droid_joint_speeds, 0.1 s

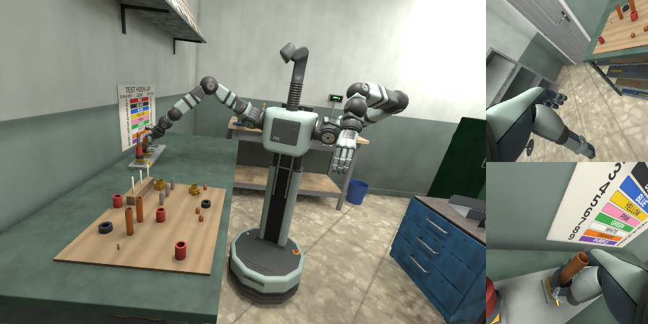R joints 136 36 -30 86 27 -7 62, 407 -677 63, 31 -11 -94, -37 -93 -1, 29, tips 13 18 105, 20 60 106, 4 60 105, -8 36 47. L joints 151 49 50 110 65 -8 -33, 504 266 243, 0 0 -100, -100 0 0, 81, tips 13 10 103, 18 -89 104, 3 -89 105, -11 -90 102. Torso joints 706. Base. Camera 1244 234 455, -87 -35 -34, -41 91 11

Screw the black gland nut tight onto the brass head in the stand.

[0.28, 0.11, -0.29, 0.22, -0.52, 0.38, -0.66, 0.62, 0.000, -0.020, 0.000, 0.000, 0.016, 0.000, 0.000, 0.016, 0.000, 0.000, 0.000, 0.000, 0.01, 0.01, 0.00, 0.01, 0.01, 0.00, 0.01, 0.00, 0.000, 0.000, 0.000, 0.000, 0.000, 0.000, 0.000, 0.000, 0.000, 0.000, 0.000, 0.000, 0.000, 0.000, 0.000, 0.00]
